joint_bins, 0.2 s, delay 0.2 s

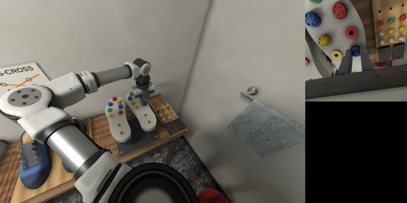R joints -64 108 91 111 74 83 108, 695 60 174, 0 0 -100, 44 -90 0, 19. Torso joints 658. Base. Camera 250 2 639, 70 1 -72, 2 -100 0

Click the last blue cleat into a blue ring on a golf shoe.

128 127 130 128 130 127 128 1 128 128 128 128
